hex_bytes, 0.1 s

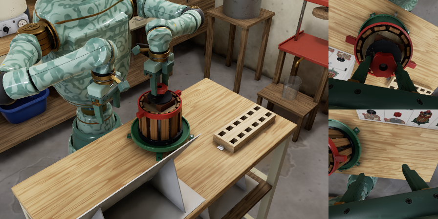R -179 668 848, 0 100 0, -46 0 -89, 80. L -21 685 1004, 0 100 0, 60 0 80, 51. Base. Camera 921, 0 61 79, 100 1 0

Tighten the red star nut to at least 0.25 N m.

80080080080080080046D800800800803800AC6A05800800800
